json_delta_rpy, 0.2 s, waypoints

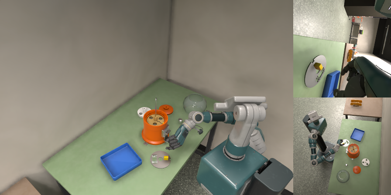R 406 3 962, 54 60 -59, -74 67 0, 24, tips 15 20 125, 15 74 126, 6 43 74, -10 40 66, -21 39 59. Base. Camera -162 555 1910, 64 -46 -61, -59 -81 -1

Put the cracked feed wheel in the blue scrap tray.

{"arm": {"position": {"x": 31.4, "y": -9.2, "z": 46.5}, "rotation": {"roll": 0.3, "pitch": -0.2, "yaw": -6.6}, "grip": 0.27, "thumb": {"thumb_x": 0.5, "thumb_y": -1.6, "thumb_z": 0.0}, "index": {"index_x": 0.0, "index_y": 1.5, "index_z": 0.0}, "middle": {"middle_x": 0.3, "middle_y": 0.6, "middle_z": -0.7}, "ring": {"ring_x": 0.0, "ring_y": 0.4, "ring_z": 0.2}, "little": {"little_x": -0.5, "little_y": 0.0, "little_z": -0.6}}, "base": {"forward": 0.3, "left": 0.0, "turn_left": 0.0}}
